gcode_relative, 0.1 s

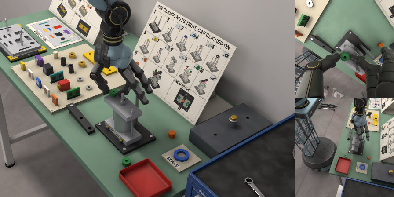R 623 -140 153, 0 0 -100, 63 -78 0, 25, tips 0 -25 175, 30 109 168, 0 23 177, -30 111 168. Base. Camera -7 -1116 981, 50 63 -60, 80 -60 4

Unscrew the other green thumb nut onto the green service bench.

G91 G1 X0.0 Y0.0 Z0.0 A0.1 B0.0 C3.9 S7.1
M100 (thumb) 0.0 5.1 -2.0
M100 (index) 0.0 -6.0 3.8
M100 (middle) 0.0 -6.8 -3.2
M100 (ring) 0.0 -3.7 3.0
